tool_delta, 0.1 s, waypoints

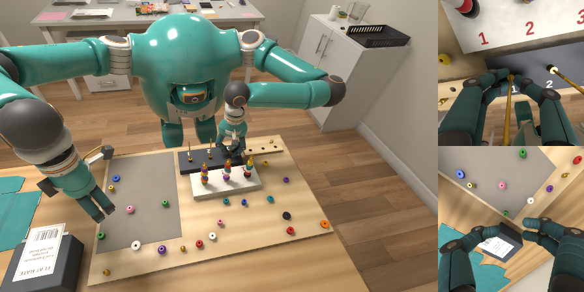R -250 450 225, 0 100 0, 79 0 -62, 34, tips 0 -26 129, 12 25 131, -12 25 131. L 67 571 499, 1 100 0, -100 1 1, 3, tips 0 12 145, 12 -11 147, -12 -6 146. Base. Camera 622, 4 74 67, 100 -5 0

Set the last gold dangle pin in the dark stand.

R502500501500500500499t500500500i500500500m500500500 L500499499500500500498t500498499i500503499m500500500 B500500500
